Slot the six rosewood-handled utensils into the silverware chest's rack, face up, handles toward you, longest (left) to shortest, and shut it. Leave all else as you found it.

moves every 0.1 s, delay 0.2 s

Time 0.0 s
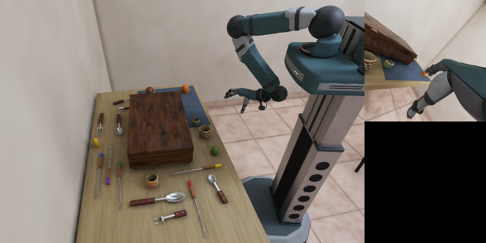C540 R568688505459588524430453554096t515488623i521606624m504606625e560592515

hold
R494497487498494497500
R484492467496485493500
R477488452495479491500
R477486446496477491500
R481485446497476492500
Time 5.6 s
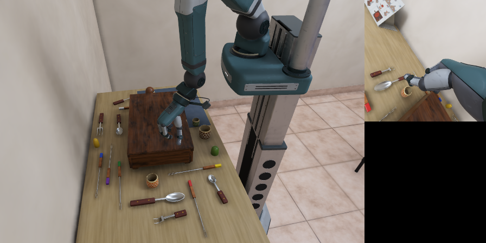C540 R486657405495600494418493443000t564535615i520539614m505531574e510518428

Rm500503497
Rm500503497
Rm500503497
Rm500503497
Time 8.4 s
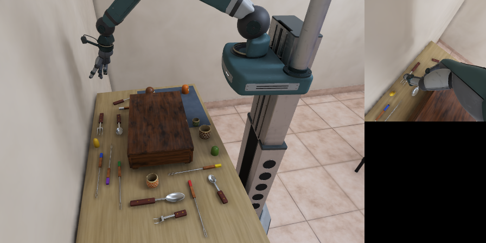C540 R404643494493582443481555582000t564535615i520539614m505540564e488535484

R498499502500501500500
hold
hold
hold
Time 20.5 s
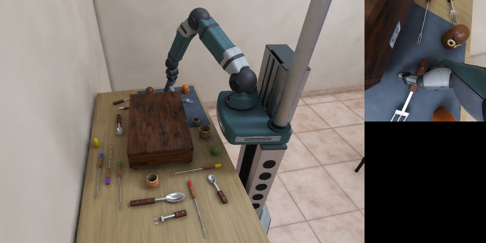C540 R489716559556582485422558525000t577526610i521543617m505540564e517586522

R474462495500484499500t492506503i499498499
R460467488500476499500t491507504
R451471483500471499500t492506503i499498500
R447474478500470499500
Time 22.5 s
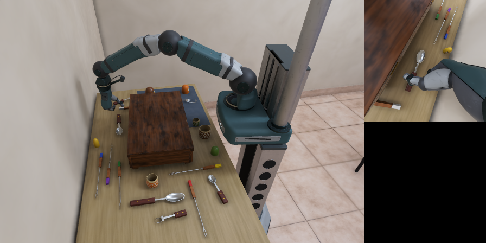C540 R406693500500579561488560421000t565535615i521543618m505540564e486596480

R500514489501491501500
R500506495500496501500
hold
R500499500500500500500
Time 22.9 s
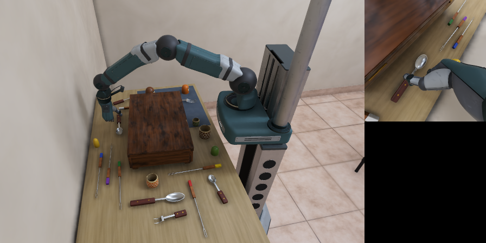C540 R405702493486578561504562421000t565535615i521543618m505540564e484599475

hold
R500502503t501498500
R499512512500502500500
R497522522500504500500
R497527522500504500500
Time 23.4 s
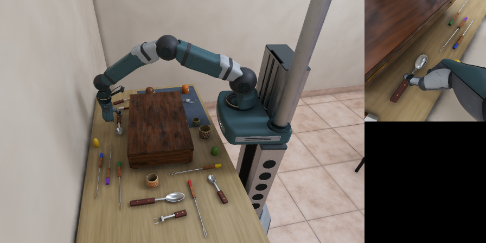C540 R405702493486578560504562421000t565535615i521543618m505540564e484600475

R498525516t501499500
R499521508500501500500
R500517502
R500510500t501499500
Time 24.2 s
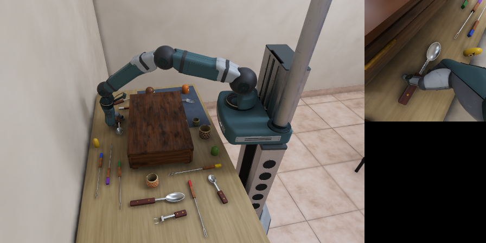C540 R404717502489578561501562421000t567531615i520540616m505540564e480612480

Rt491496504i500506504
Rt491502504
Rt490511502i501506504
Rt490511502i501505503
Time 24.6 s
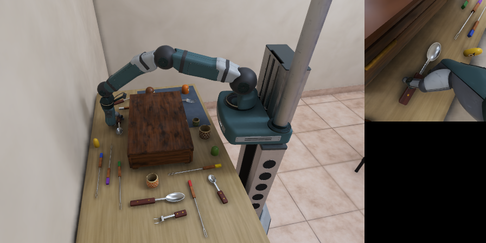C540 R404716502489578561501562421000t560528619i520540617m505540564e481612480

Rt490511501i501504501
Rt490511501
Rt490511501
Ri500504501
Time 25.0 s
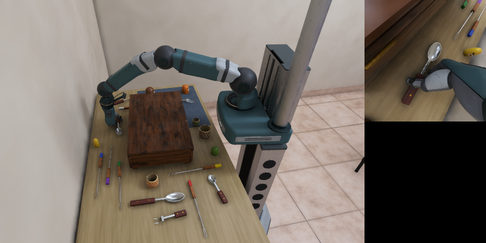C540 R404716502489578561501562421000t554535620i520541617m505540564e481612480

Rt492508501i500504502
Ri500505502
Rt492507500i500505503
hold
R500502500
R500493500
R500481500
R500468500i500499500
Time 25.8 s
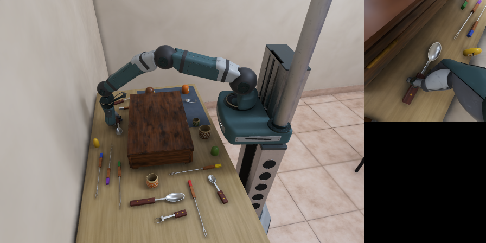C540 R404716502489578561501561421000t553537621i520544618m505540564e481612480

R500462500i500495498
R500474500t494505500
Rt494506500
Rt494507500
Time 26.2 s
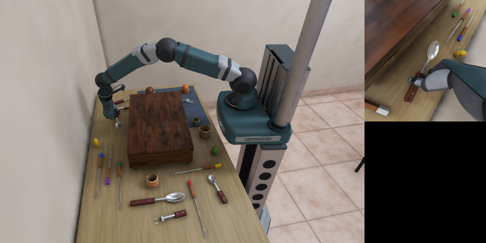C540 R404703502489578561501562421000t551539621i520549621m505540564e483604480

R500500500
R501499496
R502498474500500501500
R503498451499499501500
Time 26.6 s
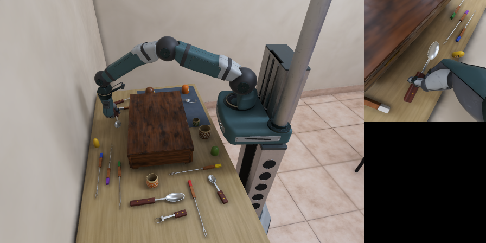C540 R404702502489578561501562421000t551539621i520549621m505540564e483602479

R506497439499498501500
R507498439499498501500
R508498440499498501500
R509499439499497501500
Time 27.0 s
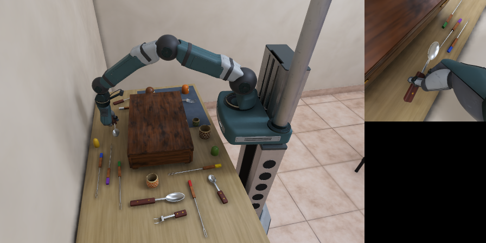C540 R405701481487579560501561421000t551539621i520549621m505540564e484598471

R511499438499497502500
R513499439499496502500
R515500440499495501500
R516501440499495501500
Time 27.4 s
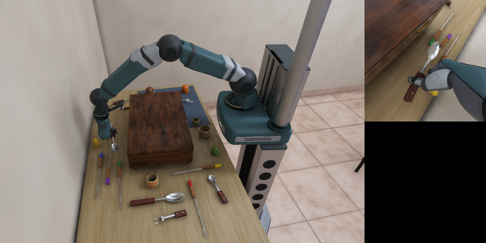C540 R409701455482579558503560420000t551539621i520549621m505540564e487593458

R517501440499495502500
R519501441498495502500
R521501442498494502500
R522501442498494501500
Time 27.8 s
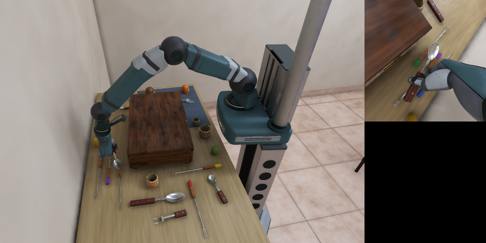C540 R416701430476580555508558419000t551539621i520549621m505540564e491590446

R523501442498494501500
R525501443498494502500
R526501444498493502500
R528501444498493501500
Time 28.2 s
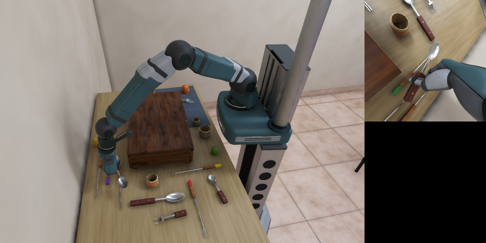C540 R425702405470580551514557419000t551539621i520549621m505540564e496589434

R529501445498493501500
R530501446498494501500
R531500446498494501500
R532500446498493501500
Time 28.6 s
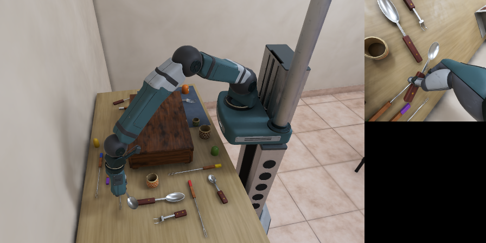C540 R436702381463581545521555419000t551539621i520549621m505540564e502590423

R534500448498494501500
R534500450498494501500
R531499455498495500500
R526500462498496500500
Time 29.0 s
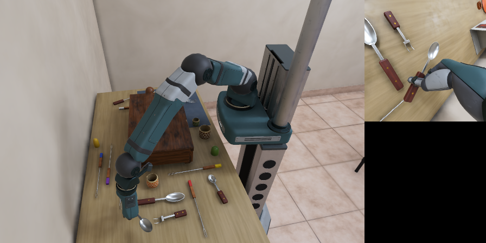C540 R450702359458582539528552419000t551539621i520549621m505540564e509592413

R518500474
R511499485499498500500
R505499494
hold
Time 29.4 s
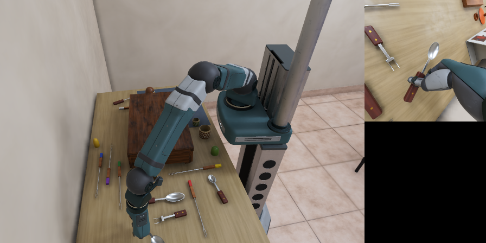C540 R459702344456583535532551420000t551539621i520549621m505540564e515595406

hold
hold
R501510501498499502500
R501519501496498503500
R501521501496498503500
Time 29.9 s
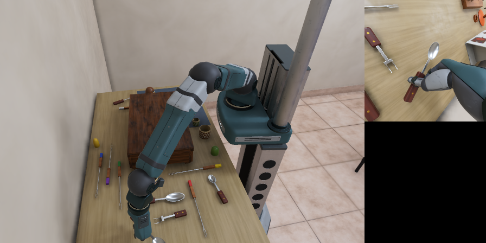C540 R460702344456583535532551420000t551539621i520549621m505540564e516595406

R500518501497499502500
R501515501
R500511500499499501500
R500506499
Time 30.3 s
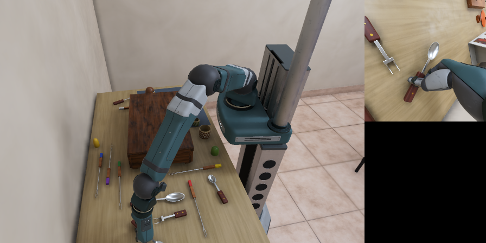C540 R460710344452582530532548419000t551539621i520549621m505540564e515597405

hold
R501500500
hold
hold
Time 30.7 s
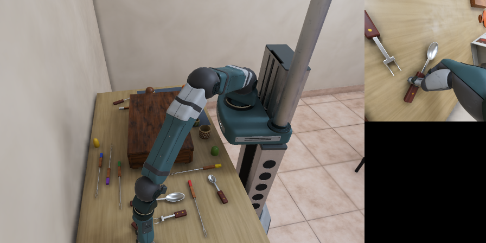C540 R460713344451582529532548418000t551539621i520549621m505540564e515599404

hold
Rt505497498i500493497
Rt505498497
Rt505498497
Rt505497497i500494496
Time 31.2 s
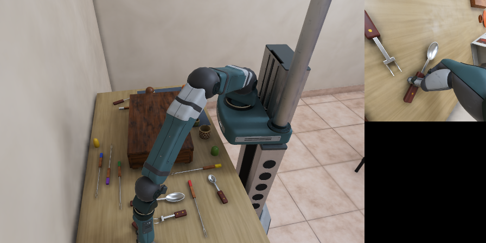C540 R460713344451582529532548418000t554538620i520547620m505540564e515599404

Rt505496498i500496497
Rt506498499i500499499
Rt505501499i500502501
Rt501502500
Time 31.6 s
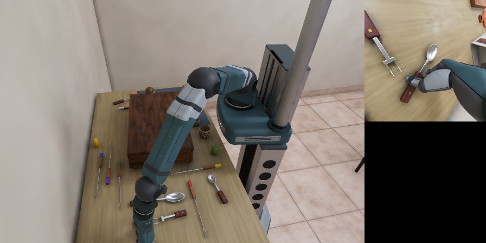C540 R460713344451582529532548418000t560534616i520540616m505540564e515599404

Rt500501499i500502501
Rt501498500
Rt501498500
Rt501499500
R500498500t501499500
R498489499
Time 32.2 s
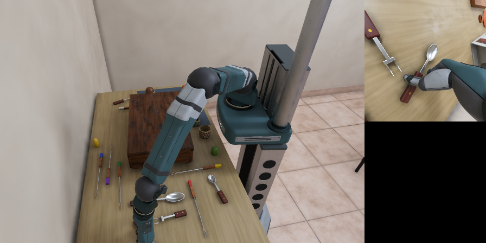C540 R460713344451582529532548418000t564534616i520543617m505540564e515599404

R497479498t501499500
R496472497500501500500t501499500
R496471497t501498500
R497481498
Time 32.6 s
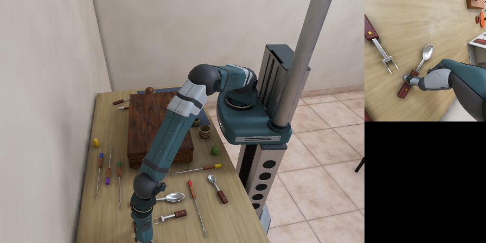C540 R459707343451582529532548418000t565533616i520543617m505540564e515597405

hold
Rt501499500
R500500500
R500498504t486491506i501518507m500499518
R498489524500499501500t453466509i501550509m499527554
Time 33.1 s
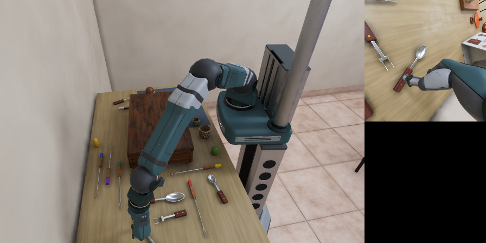C540 R458701342451582529532548418000t566531616i520543617m505540564e516593406

R496479546500498503500t455458506i500554507m499561559
R496473558500498504500t469467500i500543499m499561540
R496474560501499504500t485484497
R495476559502499504500i500508497m500519499
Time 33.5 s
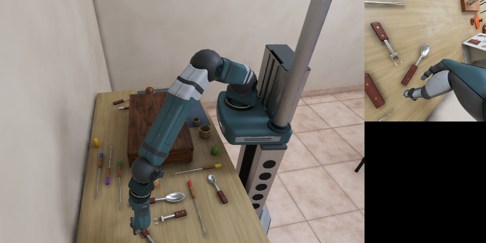C540 R457696352449581529532549419054t530504626i522585628m505559615e517585412

R494476560502499504500
R494476561502498505500
R494477562502498505500m500502500
R493479562503498506500
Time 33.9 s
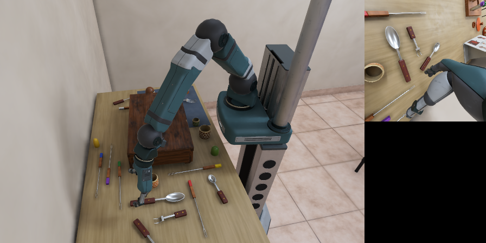C540 R456686377443577528530552420096t516488623i521601626m504604625e521569427

R492480563503498507500
R492482564503497508500
R492483565504497509500
R492485565506496509500
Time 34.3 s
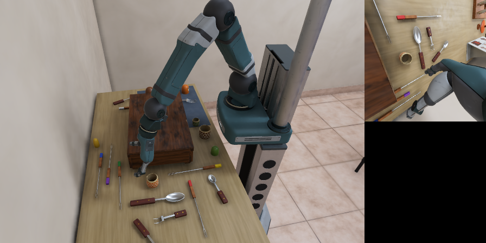C540 R454676402435571528528557422096t516488623i521601626m504606625e528558443

R491486565507495510500
R491488566509495512500
R491490567511494513500
R490492568513492514500
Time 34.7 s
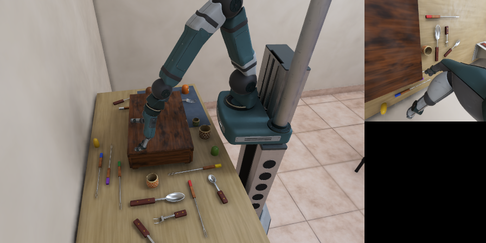C540 R451669428424559529524566429096t515488623i521601626m504606625e535552455

R490493568516491515500
R490494568520490515500
R490495568523490515500
R491496561524491513500
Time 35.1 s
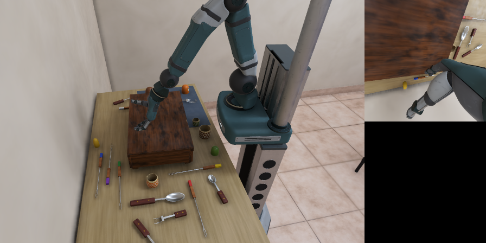C540 R447665455411537528517582445096t515488623i521601626m504606625e540550463

R492496552522492510500
R494496537517495507500
R497497523510497504500
R499499512505499502500
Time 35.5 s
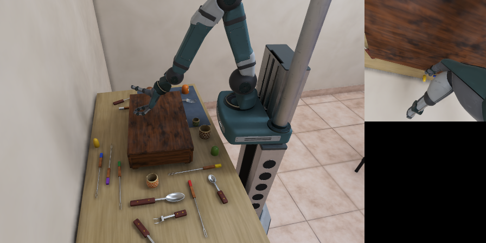C540 R444662478403511522506597476096t515488623i521601626m504606625e536551468

R499500506
hold
hold
hold
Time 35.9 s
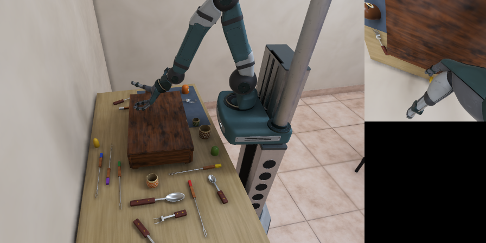C540 R443661484402506520503599486096t515488623i521601626m504606625e535551469

B494500500
B484500500
B471500500
B461500499
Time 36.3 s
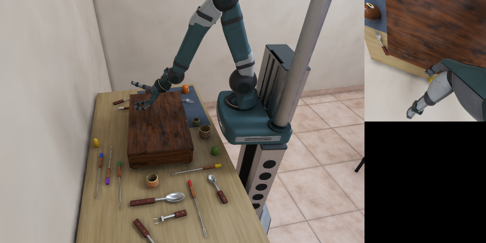C540 R443661484402506520503599486096t515488623i521601626m504606625e535551470

B451500499
B444500499
B438500500
B435500500
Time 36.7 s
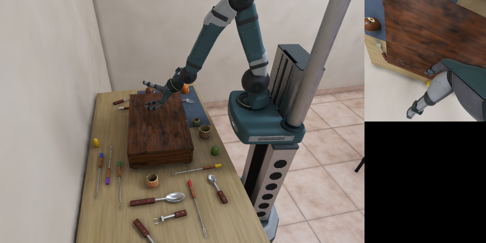C540 R459661485402506521503599486096t515488623i521601626m504606625e551551470

B433500500
B434500499
B437500499
B443500499
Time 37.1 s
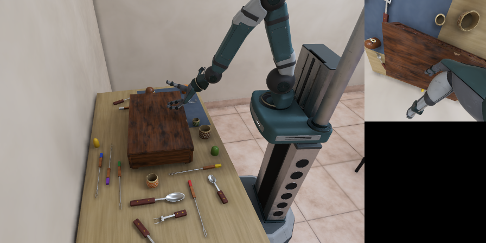C540 R487661486402506521503599486096t515488623i521601626m504606625e578551471

B450500500
B459500500
B469500500
B481500500
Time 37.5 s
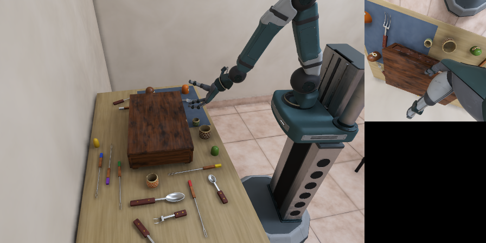C540 R512661487402506521503599486096t515488623i521601626m504606625e603551472

B492500500
hold
hold
hold
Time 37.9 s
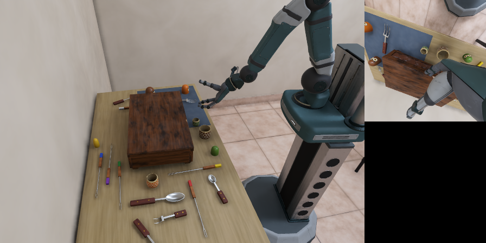C540 R521661488402506521503599486096t515488623i521601626m504606625e613551473

hold
hold
R500500500
hold
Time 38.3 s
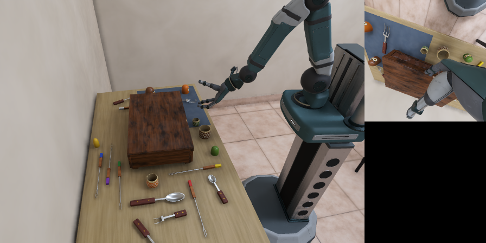C540 R521661487402506521503599486096t515488623i521601626m504606625e613551473

hold
R493516500500500502500
R486533499500499504500
R482540499501499505500
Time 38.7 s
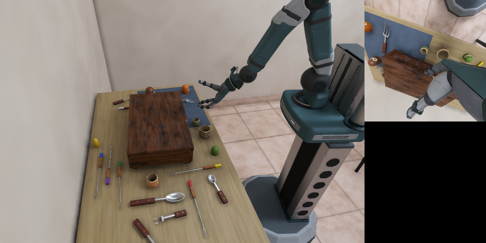C540 R521661487402505521502599486096t515488623i521601626m504606625e613551473

R483537498501499505500
R484528498500499504500
R484520497500499503500
R485511498500499502500
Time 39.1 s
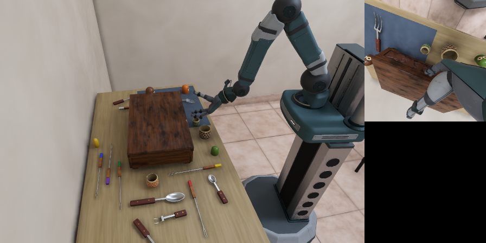C540 R513677487402498520496599487096t515488623i521601626m504606625e592562474

R488504498
R493500499
hold
R498499500500500501500
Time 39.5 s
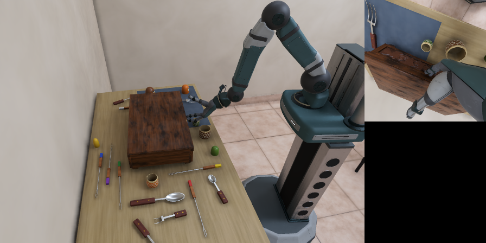C540 R508681486402496519494599487096t515488623i521601626m505606625e584568474

hold
R499500500m499501500
hold
R497500500
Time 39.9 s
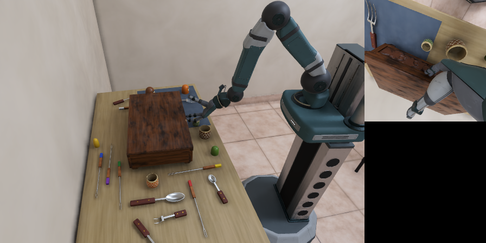C540 R507681486402496519493599487096t515488623i521601626m505606625e584569474

R496499500
R496499500m498501500
R497500500
hold
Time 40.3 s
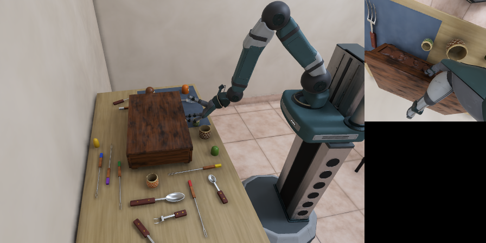C540 R507681486402496519493599487096t515488623i521601626m505606625e583569474

hold
hold
R501497500500500507500m499502501
R504495499501500514500
R505495499501500518500
